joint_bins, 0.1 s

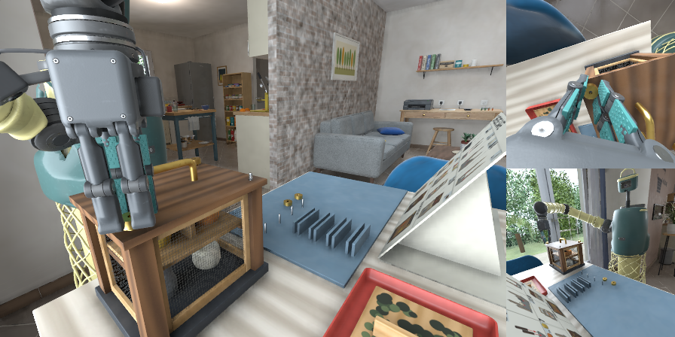R joints 138 54 45 98 -65 -84 165, 733 -411 218, 1 -1 -100, -72 69 -1, 21. Torso joints 489. Base. Camera 970 -545 328, -49 82 -29, 86 50 -3

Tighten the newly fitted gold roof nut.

128 128 128 128 128 128 128 27 128 128 128 128
